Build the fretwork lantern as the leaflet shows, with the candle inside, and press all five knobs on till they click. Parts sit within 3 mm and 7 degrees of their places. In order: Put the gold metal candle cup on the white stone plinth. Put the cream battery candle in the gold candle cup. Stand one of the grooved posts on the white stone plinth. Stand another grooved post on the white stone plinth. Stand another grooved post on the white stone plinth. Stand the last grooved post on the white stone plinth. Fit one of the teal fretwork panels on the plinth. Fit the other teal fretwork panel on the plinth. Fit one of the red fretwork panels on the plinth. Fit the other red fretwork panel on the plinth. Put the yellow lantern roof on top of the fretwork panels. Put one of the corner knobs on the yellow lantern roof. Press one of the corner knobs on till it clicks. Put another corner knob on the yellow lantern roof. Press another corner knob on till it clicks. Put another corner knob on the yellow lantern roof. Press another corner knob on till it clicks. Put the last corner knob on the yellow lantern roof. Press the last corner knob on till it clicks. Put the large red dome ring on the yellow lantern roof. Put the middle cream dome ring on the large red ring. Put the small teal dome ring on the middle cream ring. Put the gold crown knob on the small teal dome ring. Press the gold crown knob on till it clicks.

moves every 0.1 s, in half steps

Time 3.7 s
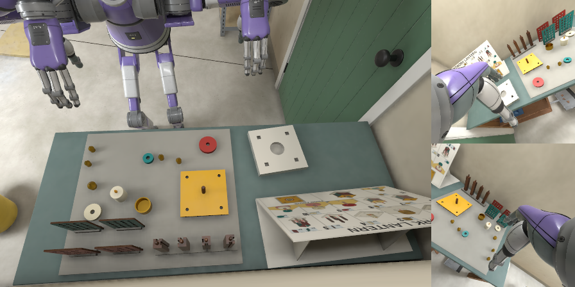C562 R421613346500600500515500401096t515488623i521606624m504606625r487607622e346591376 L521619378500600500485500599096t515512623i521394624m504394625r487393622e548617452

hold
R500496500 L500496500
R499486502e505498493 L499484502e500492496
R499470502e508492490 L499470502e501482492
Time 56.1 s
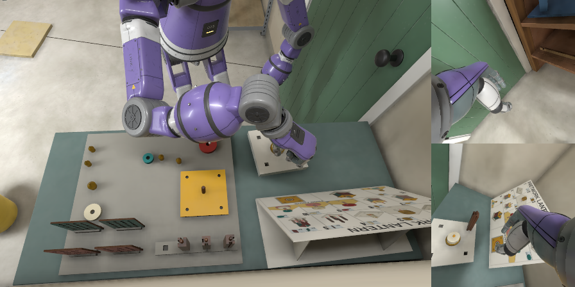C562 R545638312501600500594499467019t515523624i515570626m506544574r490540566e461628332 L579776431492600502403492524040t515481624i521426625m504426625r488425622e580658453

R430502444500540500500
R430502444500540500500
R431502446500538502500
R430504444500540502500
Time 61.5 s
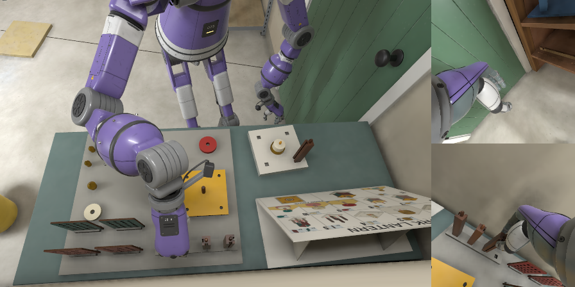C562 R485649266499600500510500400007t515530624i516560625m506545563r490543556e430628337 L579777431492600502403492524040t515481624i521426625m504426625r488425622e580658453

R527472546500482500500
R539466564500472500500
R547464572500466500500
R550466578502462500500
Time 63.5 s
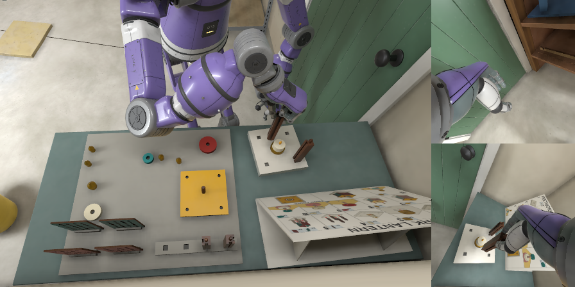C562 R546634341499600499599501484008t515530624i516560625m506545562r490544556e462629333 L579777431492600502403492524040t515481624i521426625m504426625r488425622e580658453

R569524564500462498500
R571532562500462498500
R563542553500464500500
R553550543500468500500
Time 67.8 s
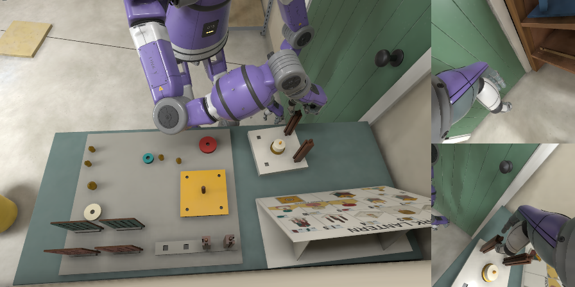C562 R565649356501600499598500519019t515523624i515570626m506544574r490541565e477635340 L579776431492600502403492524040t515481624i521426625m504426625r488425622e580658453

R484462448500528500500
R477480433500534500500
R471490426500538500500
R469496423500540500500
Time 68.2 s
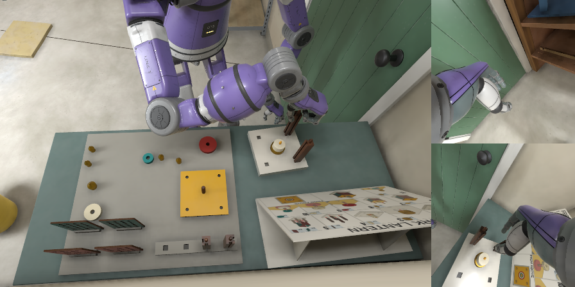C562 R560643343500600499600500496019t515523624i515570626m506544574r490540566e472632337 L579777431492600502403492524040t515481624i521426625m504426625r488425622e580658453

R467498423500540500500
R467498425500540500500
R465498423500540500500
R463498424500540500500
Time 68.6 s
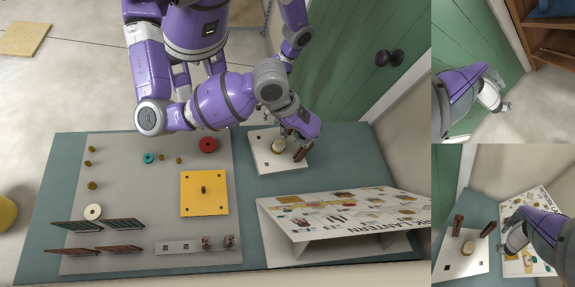C562 R553643327500600499595499467019t515523624i515570626m506544574r490540566e466632335 L579777431492600502403492524040t515481624i521426625m504426625r488425622e580658453

R461500426500540500500
R459500426498540500500
R460500428498540500500
R460498428500540500500
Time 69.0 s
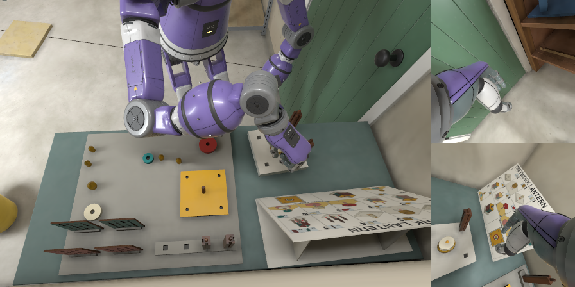C562 R545643312500600499581499442019t515523624i515570626m506544574r490540566e460631334 L579776431492600502403492524040t515481624i521426625m504426625r488425622e580658453

R458498429500542500500
R456500429500540500500
R456500429498540500500
R454500431498540500500
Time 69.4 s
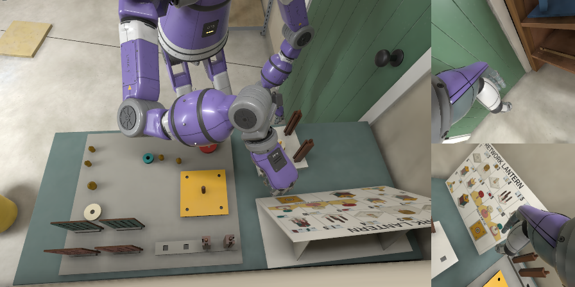C562 R536643297500600500561500421019t515523624i515570626m506544574r490540566e457630333 L579776431492600502403492524040t515481624i521426625m504426625r488425622e580658453

R452498432500540500500
R452498432500540500500
R451500434500540500500e490484492
R449500435500540500500
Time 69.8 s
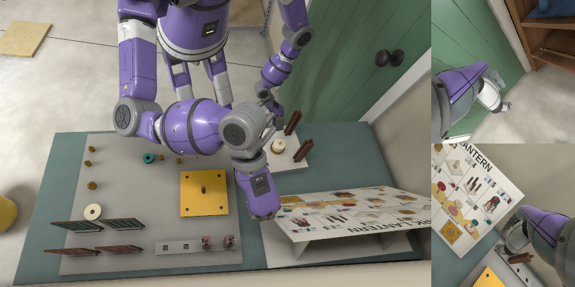C562 R526642283500600500536500407019t515523624i515570626m506544574r490540566e455628332 L579776431492600502403492524040t515481624i521426625m504426625r488425622e580658453

R449500437498540500500
R452500442498538500500
R458500451500530500500
R464500460500516500500
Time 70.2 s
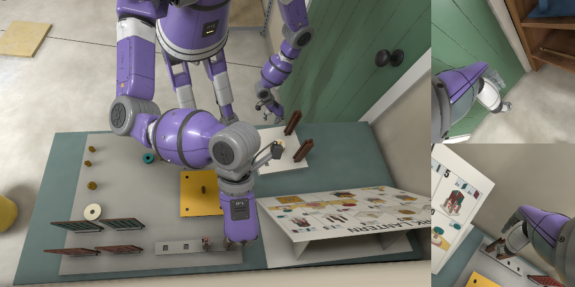C562 R516642271500600500510500401019t515523624i515570626m506544574r490540566e454625331 L579777431492600502403492524040t515481624i521426625m504426625r488425622e580658453

R470500471498508500500
R483500485
hold
hold
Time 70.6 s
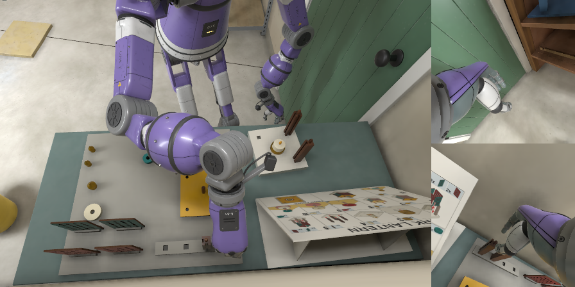C562 R512642267500600499507499400019t515523624i515570626m506544574r490540566e453625331 L579777431492600502403492524040t515481624i521426625m504426625r488425622e580658453

R502514500
R502528500
R502540500502498502500
R500542500
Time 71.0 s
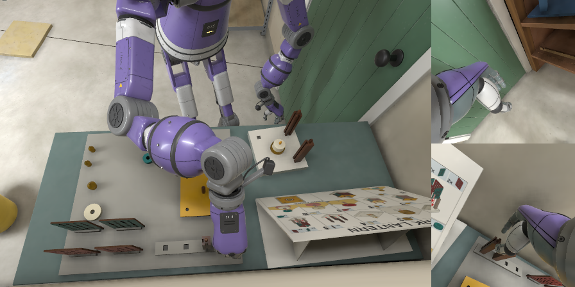C562 R512648267499600500507500400019t515523624i515570626m506544574r490540566e452627332 L579777431492600502403492524040t515481624i521426625m504426625r488425622e580658453

R500538500
R500534500
R500528500
R500520500
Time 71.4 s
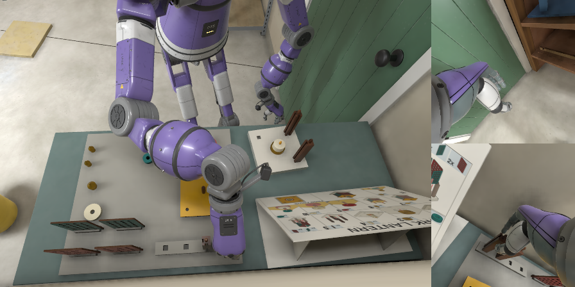C562 R512655267499600500508500400019t515523624i515570626m506544574r490540566e452630333 L579776431492600502403492524040t515481624i521426625m504426625r488425622e580658453

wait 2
R500500500
hold
Rt500502500i500496500
Rt500504500i500494500
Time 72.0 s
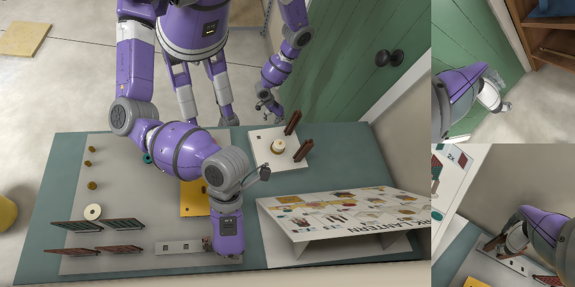C562 R512656267500600500508500400017t515525624i515568626m506544574r490540566e452630334 L579776431492600502403492524040t515481624i521426625m504426625r488425622e580658453

Ri500494500
Rt500504500i500494499
Rt500503501i501494500
Rt500503500i501495500
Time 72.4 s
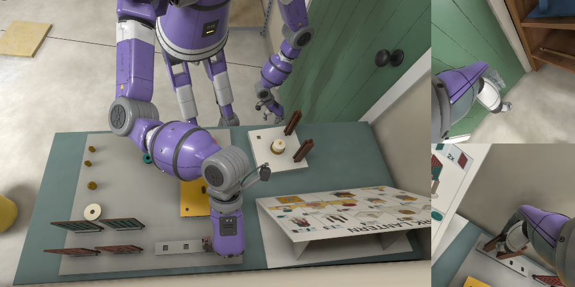C562 R512656267500600500508500400009t515528625i516561626m506544574r490540566e452630334 L579776431492600502403492524040t515481624i521426625m504426625r488425622e580658453

Rt500500499i500499500
Rt500505498i500496498
Rt501510498i501491497m500500497r500500497
Rt501513497i502488496
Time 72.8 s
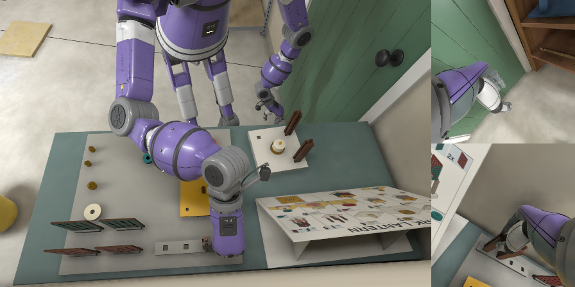C562 R512656267499600500508500400008t515530624i516560625m506544572r490540564e452630334 L579777431492600502403492524040t515481624i521426625m504426625r488425622e580658453

R500498500m500500497r500500497
R500494500t501513497i502488496m500500497r500500497
R500486500m500500497
R500474500m500500497r500500497
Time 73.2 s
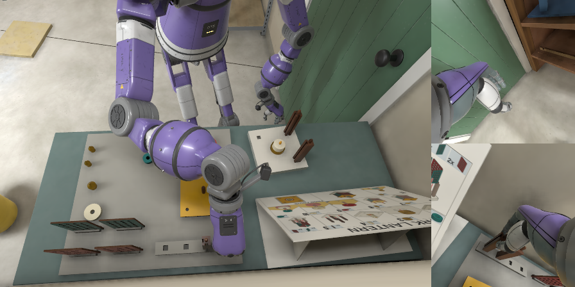C562 R512654267500600500507500400007t515530624i516560625m507544569r490541561e452630333 L579777431492600502403492524040t515481624i521426625m504426625r488425622e580658453

R500466500
R500474500m500500497r500501497
hold
hold
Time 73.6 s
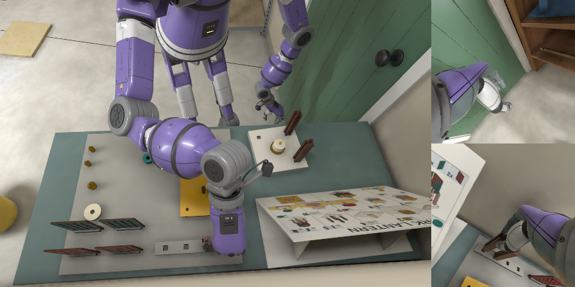C562 R512650267500600500507500400007t515530624i516560625m507544566r490541558e452628332 L579777431492600502403492524040t515481624i521426625m504426625r488425622e580658453

Rt502512496m500500497r500501498
R503498504
R509492515500494500500e493496497
R516488530500486500500
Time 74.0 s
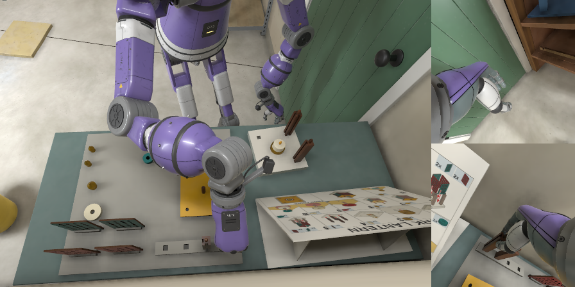C562 R513649268499600500510500401007t515530624i516560625m507544563r490542556e452628332 L578777431492600502403492524040t515481624i521426625m504426625r488425622e580658453

R520488539500476500500
R525492546500466500500
R525492546500462500500
R526492548502460500500
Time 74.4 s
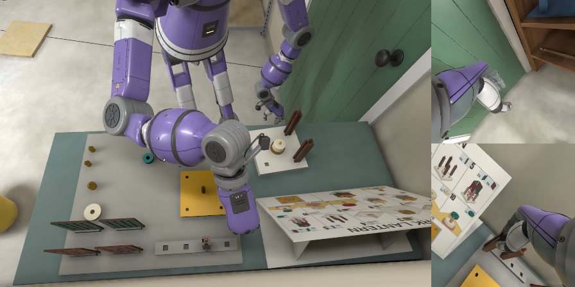C562 R518647278499600499534500406007t515530624i516560625m507544563r490542556e449629333 L579777431492600502403492524040t515481624i521426625m504426625r488425622e580658453

R526494548502460500500
R526494548502460500500
R528494548500460500500
R528494548500460502500
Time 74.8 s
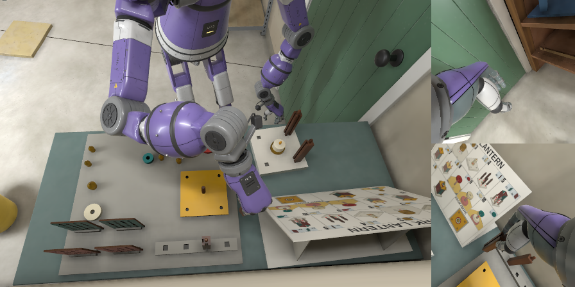C562 R524646288499600499559500420007t515530624i516560625m507544563r490542556e447630334 L579776431492600502403492524040t515481624i521426625m504426625r488425622e580658453

R526496548502460502500
R526496548502462500500
R525498546502462500500
R526498548502460500500
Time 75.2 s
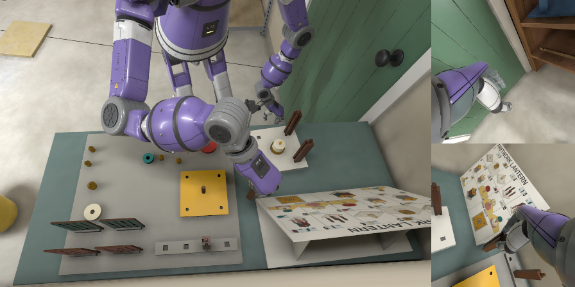C562 R529645298499600500580501439007t515530624i516560625m507544563r490542556e447630334 L579776431492600502403492524040t515481624i521426625m504426625r488425622e580658453

R526496548500460500500
R526498548500460500500
R528498548500460500500
R528500548502460500500
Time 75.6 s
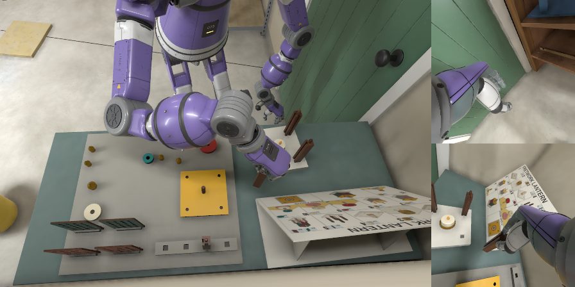C562 R535645308499600499594501465007t515530624i516560625m507544563r490542556e449630334 L579776431492600502403492524040t515481624i521426625m504426625r488425622e580658453

R526500548502460500500
R525502546502462500500
R526504550500460500500
R526506548500462502500
